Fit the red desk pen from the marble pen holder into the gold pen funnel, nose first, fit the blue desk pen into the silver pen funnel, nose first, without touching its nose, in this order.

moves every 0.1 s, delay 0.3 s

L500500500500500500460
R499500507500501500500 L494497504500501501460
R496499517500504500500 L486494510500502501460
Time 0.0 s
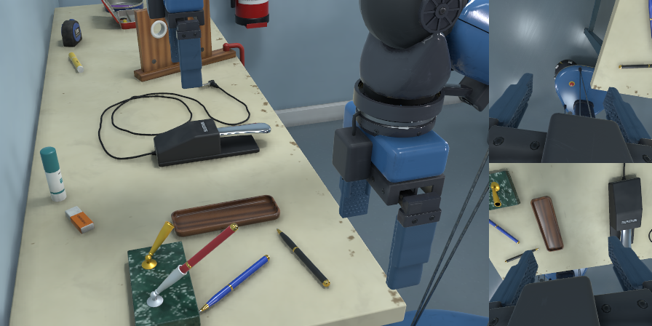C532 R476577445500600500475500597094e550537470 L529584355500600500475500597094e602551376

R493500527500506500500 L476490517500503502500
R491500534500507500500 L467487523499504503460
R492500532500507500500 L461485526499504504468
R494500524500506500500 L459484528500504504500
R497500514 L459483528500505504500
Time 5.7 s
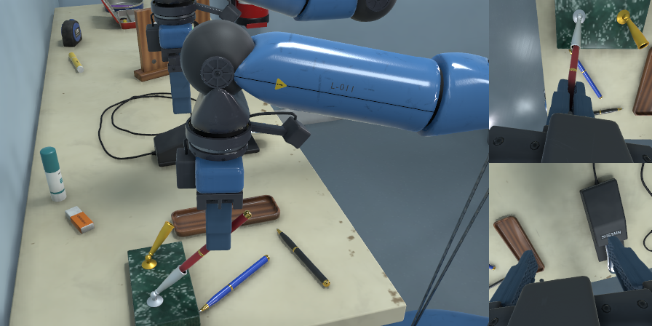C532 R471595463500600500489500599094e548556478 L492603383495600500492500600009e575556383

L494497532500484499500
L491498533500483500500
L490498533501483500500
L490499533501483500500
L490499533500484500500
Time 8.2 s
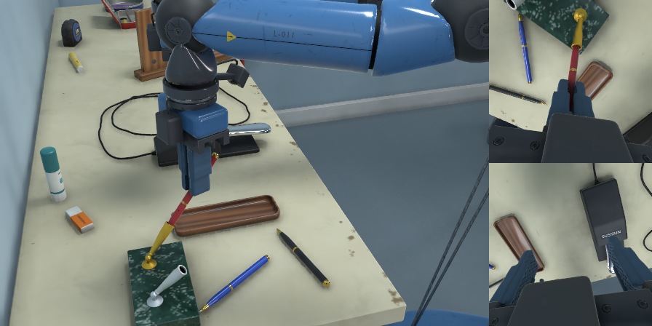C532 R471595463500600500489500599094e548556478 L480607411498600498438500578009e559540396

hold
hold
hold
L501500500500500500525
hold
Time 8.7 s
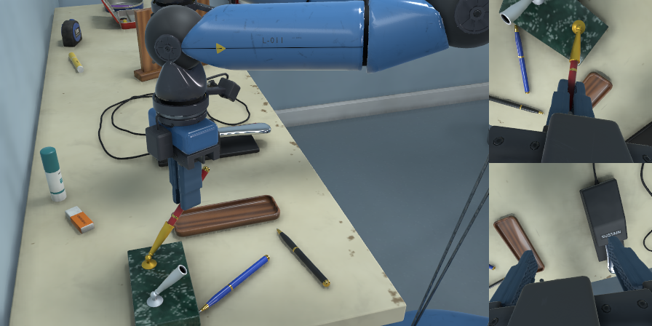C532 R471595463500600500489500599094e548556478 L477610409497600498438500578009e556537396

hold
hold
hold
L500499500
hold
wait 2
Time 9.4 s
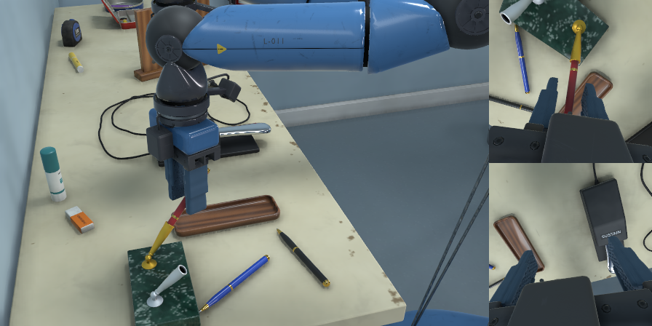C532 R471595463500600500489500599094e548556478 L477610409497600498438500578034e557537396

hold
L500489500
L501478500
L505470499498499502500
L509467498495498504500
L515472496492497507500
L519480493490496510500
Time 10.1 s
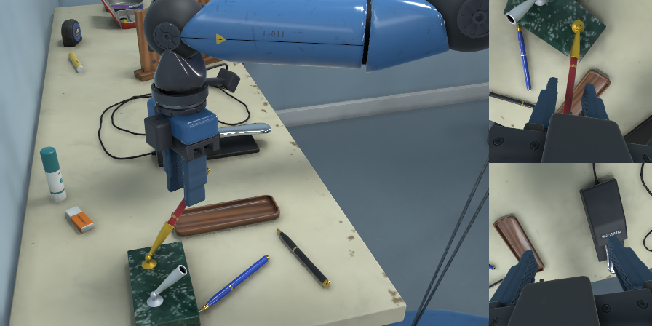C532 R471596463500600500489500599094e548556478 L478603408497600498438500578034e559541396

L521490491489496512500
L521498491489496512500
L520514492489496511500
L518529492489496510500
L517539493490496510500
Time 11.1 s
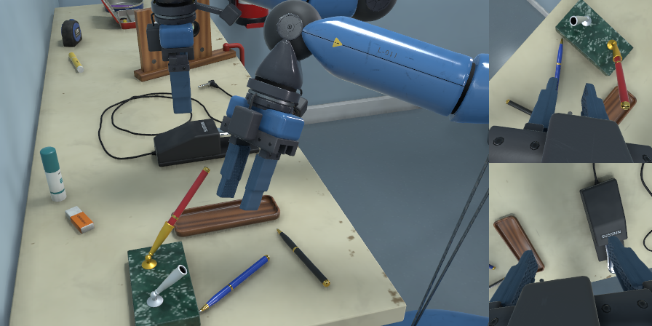C532 R471595463500600500489500599094e548556478 L496610402466586462427501568034e593565396

L504509499
L501503500499500500500
hold
L500499500500500500500
hold
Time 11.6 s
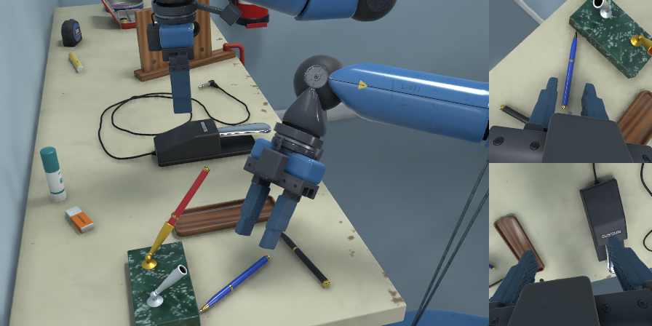C532 R471595463500600500489500599094e548556478 L500620400460580456426500567034e598568396

L500501499
L496508495
L492515491
L490519489
L490520489
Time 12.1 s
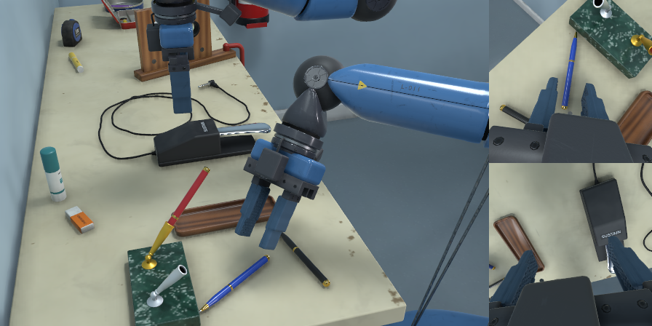C532 R472595463500600500489500599094e548556478 L500621400460580455426500567034e597567396

L492516491
L495510494
hold
hold
hold
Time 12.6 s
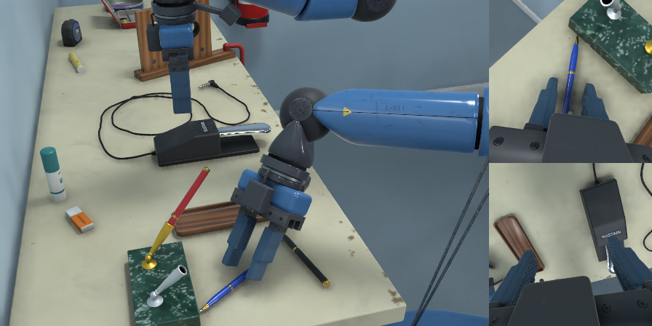C532 R471596463500600500489500599094e548556478 L495631394460580455426500567034e592565395

L500500500
L500500500500500500466
L500500500
hold
hold
hold
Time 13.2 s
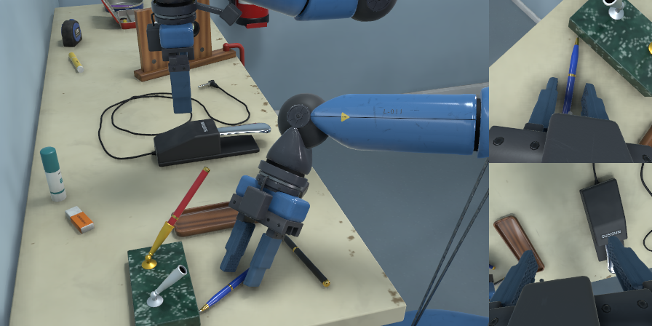C532 R471595463500600500489500599094e548556478 L495631394460580455426500567034e592565395

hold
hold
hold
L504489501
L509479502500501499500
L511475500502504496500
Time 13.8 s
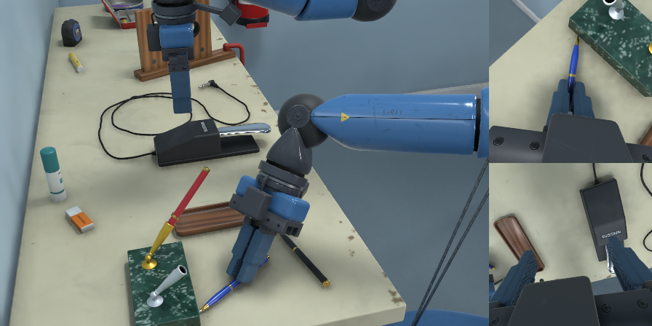C532 R471595463500600500489500599094e548556478 L495631394460580455426500567009e592565395

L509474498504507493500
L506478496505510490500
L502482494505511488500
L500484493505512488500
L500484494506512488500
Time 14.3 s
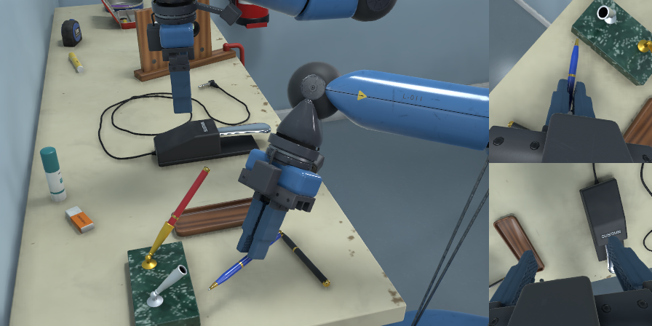C532 R472595463500600500489500599094e548556478 L499620394463585462431502573010e597568393

L500484494506512488500
L500484493506512488500
L499484492506512488500
L498484492505512488500
L497485492505512487500
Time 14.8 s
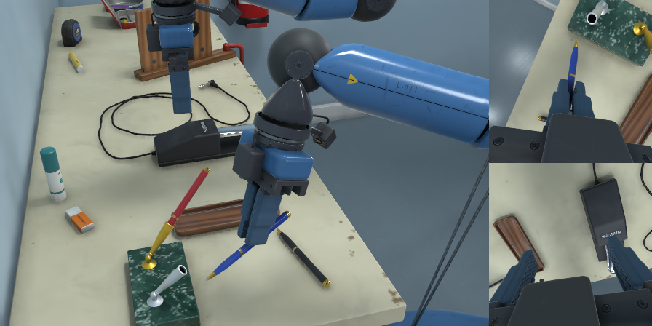C532 R471595463500600500489500599094e548556478 L499610390478596481454507588009e591565389

L496486493506512487500
L495486493506512488500
L495486492506511488500
L494486493505511489500
L493489494504510491500
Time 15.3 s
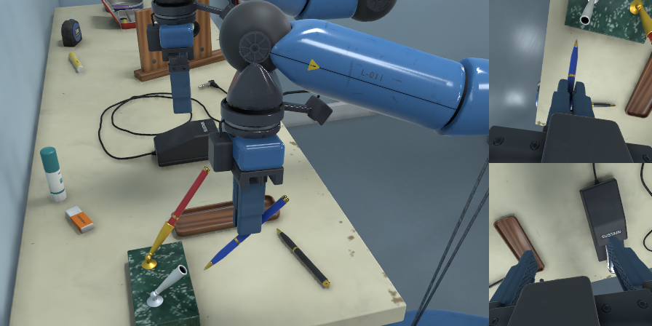C532 R471596463500600500489500599094e548556478 L497602386498600495477505597009e577558385

L491498496503506494500
L490506497502503497500
L493506499
hold
hold
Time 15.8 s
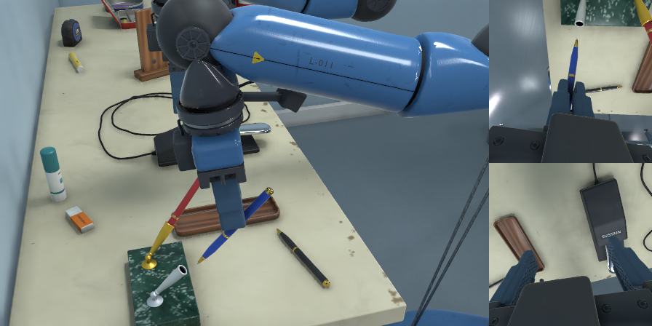C532 R471595463500600500489500599094e548556478 L493599383513599501492500600009e565548383

hold
hold
L499500500500500503500
L498501500500500506500
L497502499499500506500
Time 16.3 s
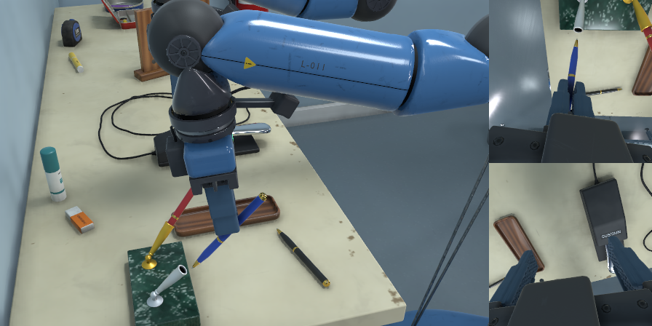C532 R472595463500600500489500599094e548556478 L492600383513599501493500600009e565548383

L495503499499500504500
L494506500500500502500
L492508500
L490510499
L489510499
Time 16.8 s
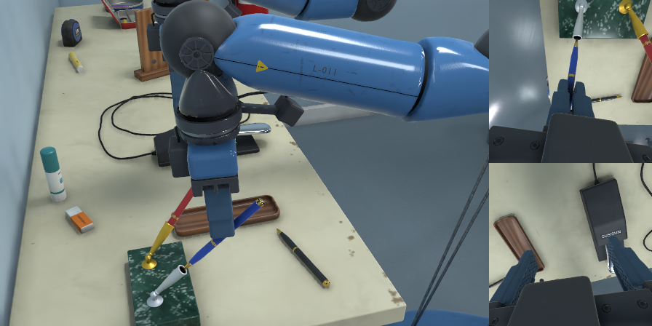C532 R472595463500600500489500599094e548556478 L490602382505600500493500600009e567550383

L490509499
L490509500
L492508500
L495505500
L497502500
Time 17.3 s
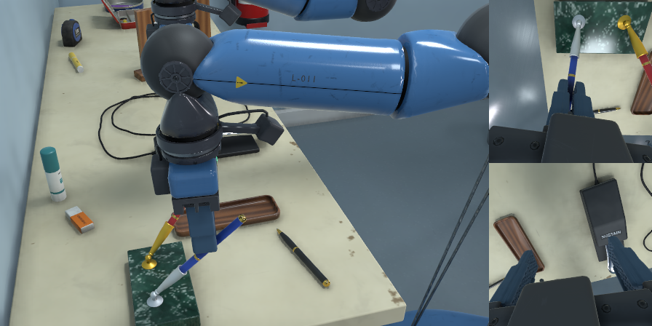C532 R471595463500600500489500599094e548556478 L484607382505600501493500600009e561545382

L499500500
hold
hold
L500499500500500500525
hold
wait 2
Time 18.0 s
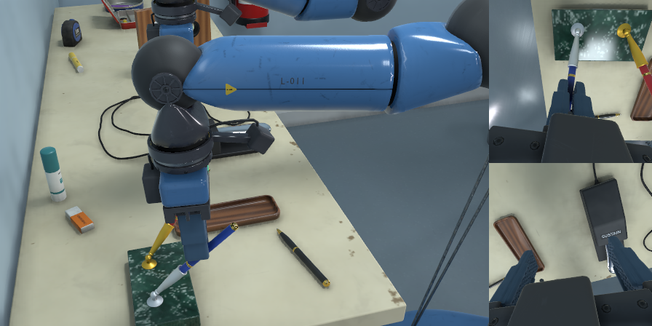C532 R471595463500600500489500599094e548556478 L483609382505600501493500600009e560543382

hold
hold
hold
hold
hold
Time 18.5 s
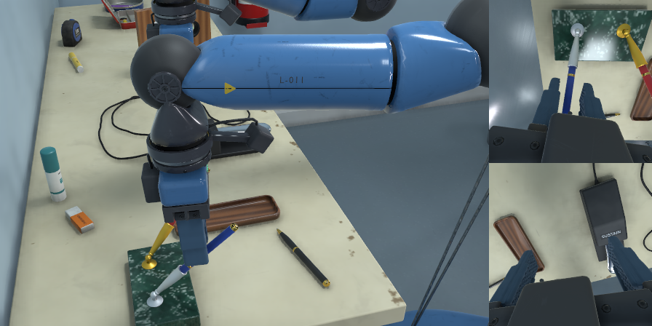C532 R471595463500600500489500599094e548556478 L483609382505600501493500600034e559543382

hold
L500490500
L499480500
L498470500
L499464500500500501500
L499463500500500502500
L499467500500500502500
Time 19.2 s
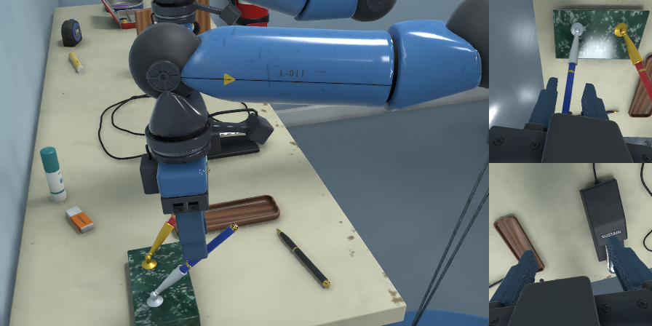C532 R471595463500600500489500599094e548556478 L482603382505600501493500600034e560543382

L499473500500500503500
L500481500
L500491500
hold
hold
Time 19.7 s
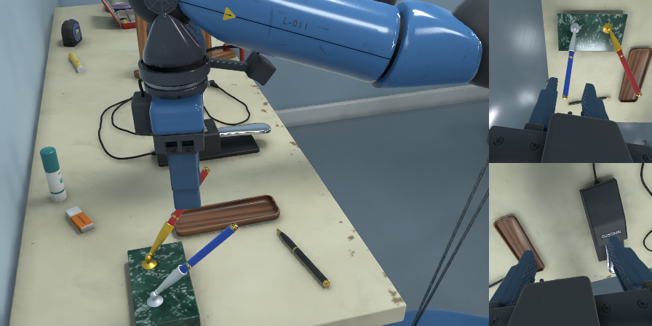C532 R471595463500600500489500599094e548556478 L482586382501600500493500600034e560543382

hold
hold
hold
hold
hold
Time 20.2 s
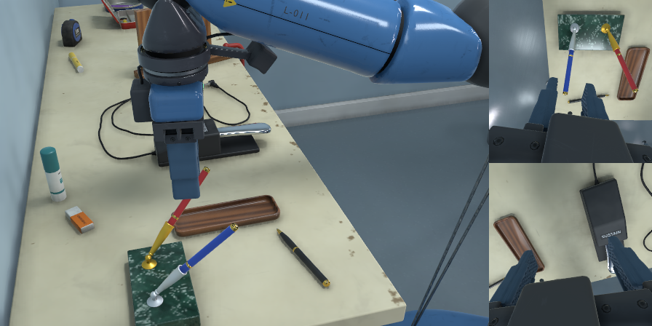C532 R471595463500600500489500599094e548556478 L482584382500600500493500600034e560543382

hold
hold
hold
hold
hold
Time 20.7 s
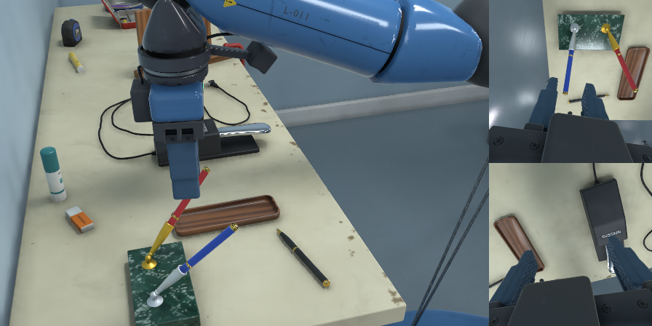C532 R471595463500600500489500599094e548556478 L482584382500600500493500600034e560543382

done
